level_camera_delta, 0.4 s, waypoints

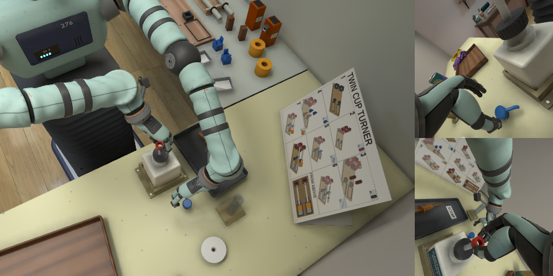R -50 758 393, -1 100 0, 82 1 -57, 17, tips 13 24 104, 18 54 106, 4 53 105. L 32 889 292, 0 100 1, 87 0 49, 57, tips 13 -4 104, 17 -74 105, 4 -74 105. Base. Camera 973, 9 87 48, 99 -10 0

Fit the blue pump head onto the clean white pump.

R501502501500500500485t501512497i499492498m500496499 L503524495499488499500t500500500i500499500m500500500 B500500500
